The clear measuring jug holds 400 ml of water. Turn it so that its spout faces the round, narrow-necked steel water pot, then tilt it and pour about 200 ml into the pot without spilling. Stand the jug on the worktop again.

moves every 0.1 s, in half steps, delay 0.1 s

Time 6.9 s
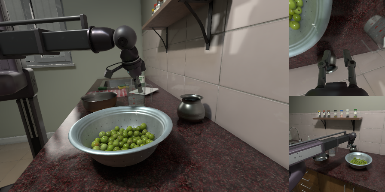C515 R493530393516591538463470588026e461485378

R522492566507468483500
R520490565507468483500
R519490566507468483500
R519490566507468483500
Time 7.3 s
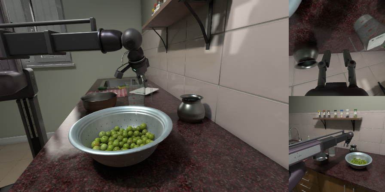C515 R499528410516587546437473573026e465485388

R519490566505470482500
R519488566505470482500
R518488568507470481500
R519488566507470481500
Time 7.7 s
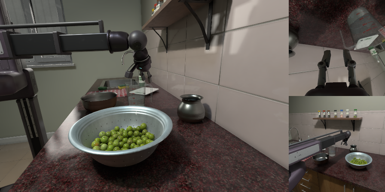C515 R503526424516583554418480554026e470485398

R518488565507470481500
R515488556507474483500
R510490542505482488500
R507494526503488492500
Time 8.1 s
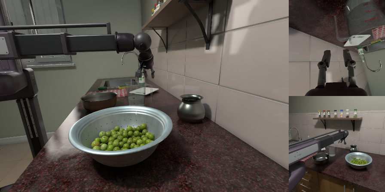C515 R507524438514578561406491534026e474485407

R504496513
R501498504
R500498500500500500500
hold
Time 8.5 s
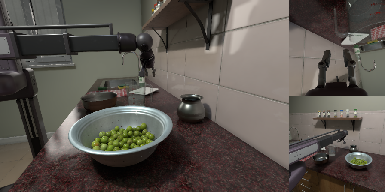C515 R507523442514576563404494529026e475485409

hold
R500502500
R500514500e499514501
R500530500e500530500
R500544500e500540500
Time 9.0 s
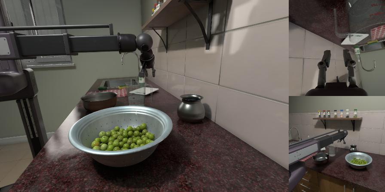C515 R507524442514576563404494529026e475487410

R500552500e500544503
R500558500e501544504
R500556500e501544504
R500552500e500544500
